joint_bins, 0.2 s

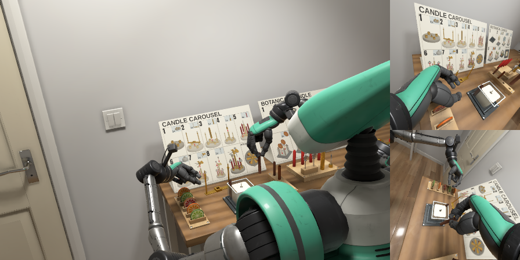R joints 76 27 -41 92 78 -88 -13, 540 -38 1055, 1 5 -100, 42 91 5, 2, tips 15 37 124, 24 53 125, 6 55 126, -10 41 60, -21 40 54. L joints 46 36 -13 85 83 -73 19, 599 185 977, -14 -76 -64, -98 19 0, 16, tips 15 -31 124, 24 -62 125, 6 -62 125, -10 -40 66, -21 -39 60. Torso joints 226. Base. Camera -393 475 1561, 89 -27 -35, -32 -94 -9

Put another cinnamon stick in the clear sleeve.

131 111 118 127 117 133 142 0 128 128 128 128 128 128 128 128 128 128 128 128 128 128 128 128 128 128 128 128 128 128 43 128 128 128 128 128 128 128 128 128 128 128 128 128 128 128 128 128 128 128
